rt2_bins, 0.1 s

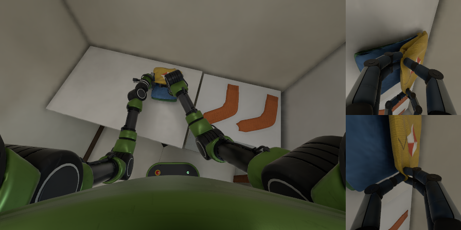R 655 -12 880, 75 -5 -66, 66 -8 75, 0, tips 0 -5 140, 12 7 144, -12 7 145. L 671 124 880, 59 -18 -78, 75 -23 62, 0, tips 0 8 141, 12 -10 145, -12 -9 145. Base. Camera 93 1 1657, 40 0 -92, 0 -100 0

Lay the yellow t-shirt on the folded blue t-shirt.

0 128 128 128 128 128 128 255 128 128 128 128 128 128 128 128 128 128 128 128 128 128 128 255 128 128 128 128 128 128 128 128 128 128 128 128
